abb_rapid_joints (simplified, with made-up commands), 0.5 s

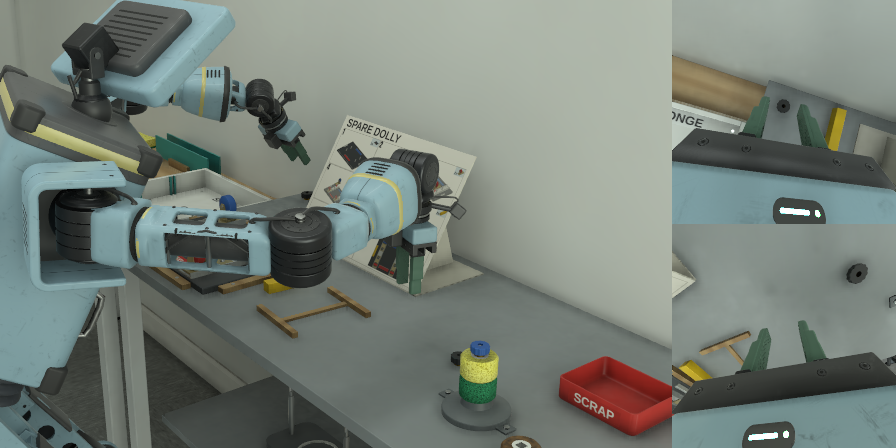R joints 113 36 -77 73 -97 100 35, 612 -270 105, -1 -1 -100, 1 -100 1, 40. L joints 132 57 -113 72 -102 54 43, 683 516 113, 54 19 -82, 36 -93 1, 40. Torso joints 399. Base. Camera -103 -1702 809, 35 87 -35, 93 -37 0
T_ROB_R: MoveAbsJ [113.1,35.7,-76.6,72.8,-96.5,100.4,35.4], v10, fine, tool0;
T_ROB_R: g_MoveTo 39.6;
T_ROB_L: MoveAbsJ [131.6,56.6,-112.8,71.8,-101.6,54.1,42.8], v10, fine, tool0;
T_ROB_L: g_MoveTo 39.8;
Set_torso [398.7];
Set_base [0.0,0.0,0.0];

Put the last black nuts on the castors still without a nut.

T_ROB_R: MoveAbsJ [112.8,36.7,-76.6,71.4,-96.9,99.9,33.0], v40, fine, tool0;
T_ROB_R: g_MoveTo 47.6;
T_ROB_L: MoveAbsJ [130.6,56.3,-112.9,71.8,-102.2,53.2,43.6], v30, fine, tool0;
T_ROB_L: g_MoveTo 47.8;
Set_base [0.2,-0.3,0.0];
